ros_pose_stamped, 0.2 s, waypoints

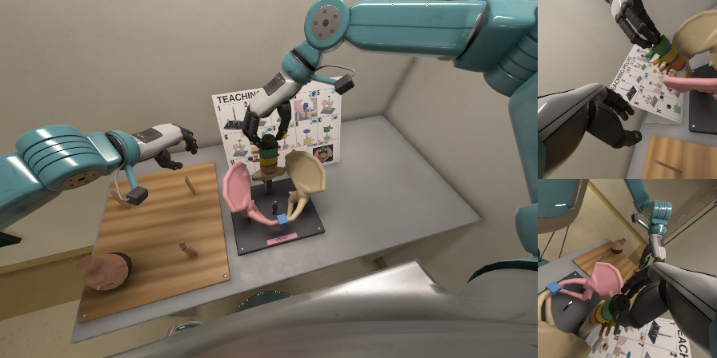R 465 -104 265, 0 0 -100, -5 100 0, 36, tips 15 22 124, 24 72 125, 7 72 125. L 499 100 220, 31 -11 -95, -66 69 -29, 32, tips 15 -23 125, 23 -70 126, 7 -70 125. Base. Head -15 55. Camera 143 -19 575, 55 -15 -82, -26 -97 0
right_pose: {position: {x: 0.4652, y: -0.1039, z: 0.2649}, orientation: {x: -0.026, y: 1.000, z: 0.000, w: 0.001}}
right_gripper: {position: 0.0356}
right_thumb: {thumb_x: 0.0149, thumb_y: 0.0216, thumb_z: 0.1245}
right_index: {index_x: 0.0240, index_y: 0.0720, index_z: 0.1253}
right_middle: {middle_x: 0.0065, middle_y: 0.0724, middle_z: 0.1254}
left_pose: {position: {x: 0.4992, y: 0.1000, z: 0.2204}, orientation: {x: -0.378, y: 0.911, z: -0.109, w: 0.123}}
left_gripper: {position: 0.0318}
left_thumb: {thumb_x: 0.0148, thumb_y: -0.0234, thumb_z: 0.1246}
left_index: {index_x: 0.0235, index_y: -0.0704, index_z: 0.1258}
left_middle: {middle_x: 0.0065, middle_y: -0.0700, middle_z: 0.1252}
base: {forward: 0.0000, left: 0.0000, turn_left: 0.000}
head: {pan: -0.260, tilt: 0.962}

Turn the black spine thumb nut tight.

right_pose: {position: {x: 0.4655, y: -0.1029, z: 0.2649}, orientation: {x: -0.263, y: 0.965, z: 0.001, w: 0.001}}
right_thumb: {thumb_x: 0.0150, thumb_y: 0.0208, thumb_z: 0.1245}
right_index: {index_x: 0.0240, index_y: 0.0721, index_z: 0.1253}
right_middle: {middle_x: 0.0065, middle_y: 0.0724, middle_z: 0.1253}
left_pose: {position: {x: 0.4995, y: 0.1001, z: 0.2198}, orientation: {x: -0.378, y: 0.911, z: -0.109, w: 0.122}}
left_gripper: {position: 0.0315}
left_thumb: {thumb_x: 0.0149, thumb_y: -0.0232, thumb_z: 0.1246}
left_middle: {middle_x: 0.0065, middle_y: -0.0707, middle_z: 0.1255}
base: {forward: -0.0002, left: 0.0001, turn_left: 0.000}
